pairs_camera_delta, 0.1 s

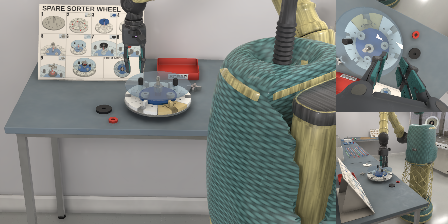R -117 -163 1971, -1 88 48, -99 4 -11, 34. Base. Camera 958, 2 -88 -47

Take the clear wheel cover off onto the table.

position x=+20 y=+3 z=+9 rotation rx=-0.1 ry=+5.0 rz=+2.5 | base forward=+0 left=+0 turn_left=+0.0
